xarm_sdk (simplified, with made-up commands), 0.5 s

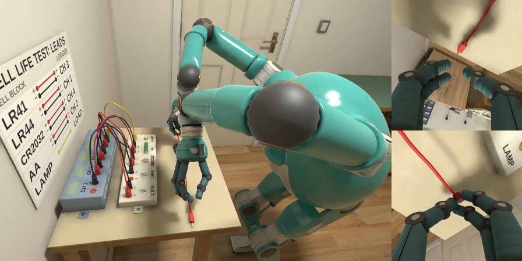R 460 -138 58, 6 -14 -99, 83 -55 13, 0, tips 0 -7 144, 12 14 146, -12 0 143. L 461 184 79, 0 58 -82, -90 -35 -25, 17, tips 0 18 145, 12 -17 146, -12 -16 146. Base. Camera 553 550 526, -18 -82 -55, -98 16 8
right.set_servo_cartesian([460.1, -138.1, 57.7, 172.6, 5.0, 56.0])
right.set_gripper_position(0)
right.move_thumb(0.0, -6.9, 143.6)
right.move_index(11.5, 13.7, 146.5)
right.move_middle(-11.5, -0.4, 143.5)
left.set_servo_cartesian([460.7, 183.9, 78.9, -163.1, 31.3, -60.1])
left.set_gripper_position(117)
left.move_thumb(0.0, 18.0, 145.5)
left.move_index(11.5, -16.7, 146.5)
left.move_middle(-11.5, -16.2, 146.1)
base.move(0.0, 0.0, 0.0)

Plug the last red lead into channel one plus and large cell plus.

right.set_servo_cartesian([459.9, -130.6, 63.7, 180.6, -10.8, 52.3])
right.move_thumb(0.0, 3.0, 139.0)
right.move_index(11.5, -2.3, 140.5)
right.move_middle(-11.5, -4.3, 141.5)
left.set_servo_cartesian([459.2, 173.9, 63.5, -154.0, 42.6, -55.0])
left.set_gripper_position(118)
left.move_thumb(0.0, 17.5, 145.6)
left.move_index(11.5, -16.2, 146.5)
left.move_middle(-11.5, -16.5, 146.2)
base.move(0.0, -0.1, 0.0)
